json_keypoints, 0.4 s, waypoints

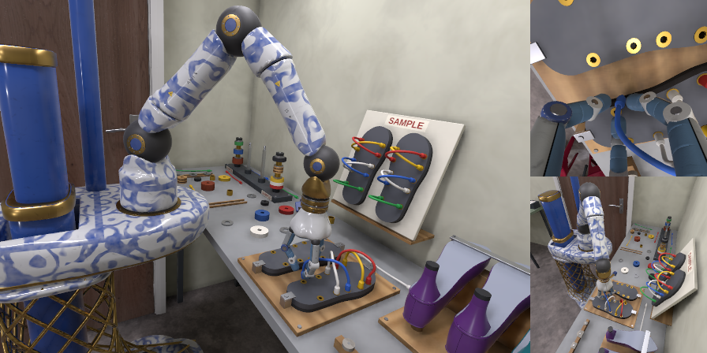R 344 -317 57, -2 -1 -100, 66 -75 -1, 21, tips 0 -18 146, 16 9 146, -16 9 146. Base. Camera -59 -765 451, 50 82 -29, 86 -49 9
{"arm": {"points": [346.7, -316.2, 177.1, 330.9, -301.4, 57.3, 357.6, -332.1, 56.9], "thumb": [0.0, -18.2, 146.4], "index": [15.7, 9.4, 146.5], "middle": [-16.0, 9.3, 146.3]}, "base": [0.0, 0.0, 0.000]}

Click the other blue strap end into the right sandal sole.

{"arm": {"points": [346.6, -316.2, 177.3, 335.1, -306.4, 57.5, 353.4, -327.3, 57.2], "thumb": [0.0, -10.2, 146.5], "index": [9.8, 5.1, 146.6], "middle": [-10.1, 6.2, 146.4]}, "base": [0.0, -0.1, 0.000]}
